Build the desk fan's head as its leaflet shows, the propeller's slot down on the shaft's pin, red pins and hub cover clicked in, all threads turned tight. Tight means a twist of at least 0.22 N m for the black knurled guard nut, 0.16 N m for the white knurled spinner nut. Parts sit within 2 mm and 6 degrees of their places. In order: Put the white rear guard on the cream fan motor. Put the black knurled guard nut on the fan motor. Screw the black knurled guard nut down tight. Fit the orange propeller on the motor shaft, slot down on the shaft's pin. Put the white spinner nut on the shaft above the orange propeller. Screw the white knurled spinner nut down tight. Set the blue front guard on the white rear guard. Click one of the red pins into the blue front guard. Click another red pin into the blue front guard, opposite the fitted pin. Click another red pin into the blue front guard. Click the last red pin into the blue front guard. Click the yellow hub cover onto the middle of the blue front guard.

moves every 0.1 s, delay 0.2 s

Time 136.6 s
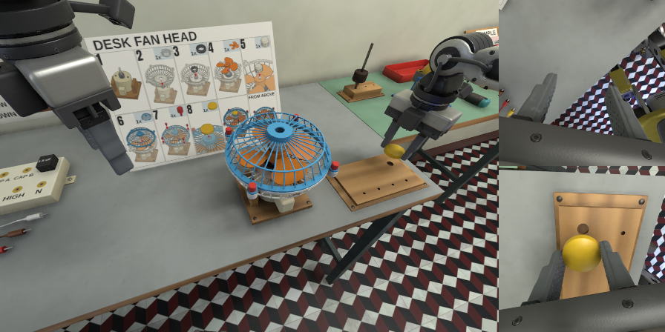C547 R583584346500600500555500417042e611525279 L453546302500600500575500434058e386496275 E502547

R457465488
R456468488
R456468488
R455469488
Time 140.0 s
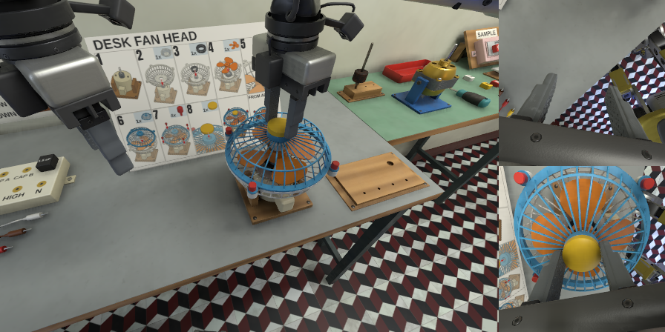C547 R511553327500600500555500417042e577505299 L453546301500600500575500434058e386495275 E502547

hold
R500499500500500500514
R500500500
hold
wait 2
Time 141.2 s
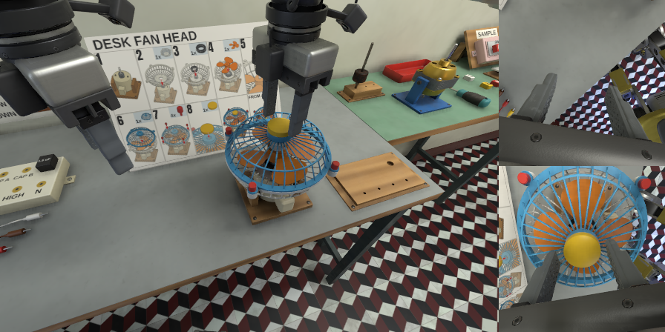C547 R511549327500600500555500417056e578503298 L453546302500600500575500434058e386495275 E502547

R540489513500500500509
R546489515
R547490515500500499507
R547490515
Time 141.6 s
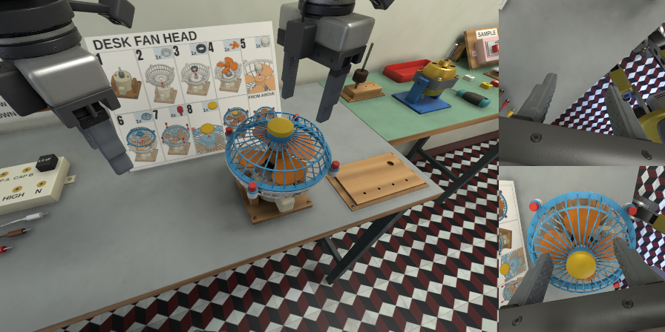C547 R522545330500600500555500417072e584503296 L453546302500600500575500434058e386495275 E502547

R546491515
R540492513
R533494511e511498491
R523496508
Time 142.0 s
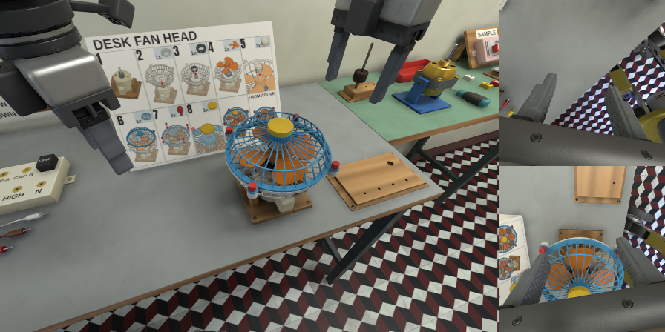C547 R544540338500600500555500417079e595504289 L453546302500600500575500434058e386495275 E502547

R515498505
R507499502
hold
hold
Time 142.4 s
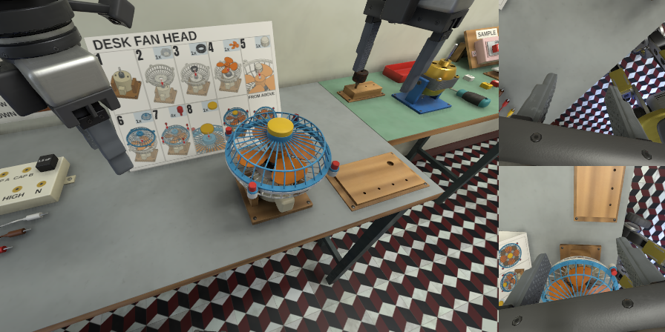C547 R553538340500600500555500417079e598504287 L453546301500600500575500434058e386495275 E502547

hold
hold
hold
hold
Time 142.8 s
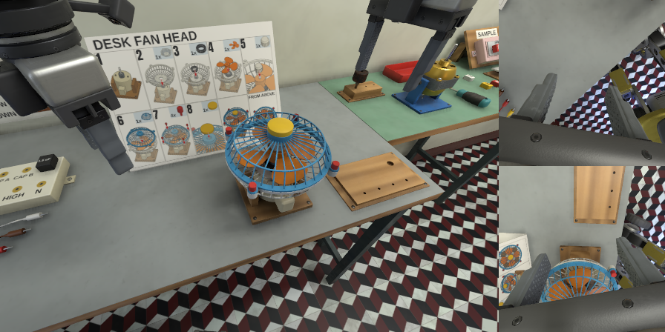C547 R554538340500600500555500417079e598504287 L453546302500600500575500434058e386495275 E502547

hold
hold
hold
hold
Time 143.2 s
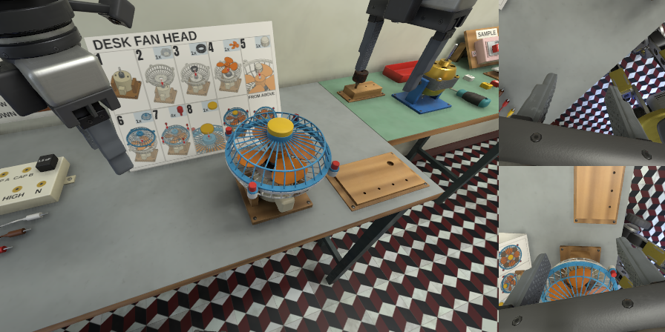C547 R553538340500600500555500417079e598504287 L453546302500600500575500434058e386495275 E502547

done
